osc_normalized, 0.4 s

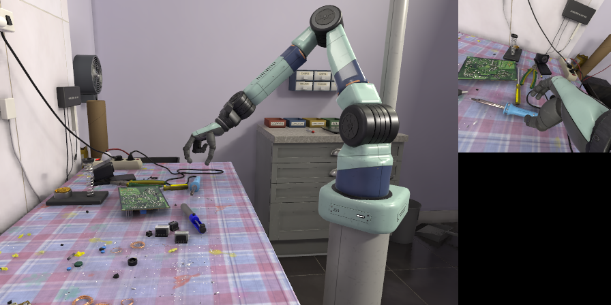R 211 -471 88, 34 10 -93, 49 -87 9, 44, tips 15 18 124, 24 76 125, 6 76 125, -10 40 66, -21 39 59. Camera 967 258 347, -76 -61 -22, -62 78 1

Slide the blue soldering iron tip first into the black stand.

[-0.010, -0.034, -0.075, 0.050, -0.046, 0.160, 0.09, 0.000, 0.000, 0.000, 0.000, 0.000, 0.000, 0.000, 0.000, 0.000, 0.000, 0.000, 0.000, 0.000, 0.000, 0.000]
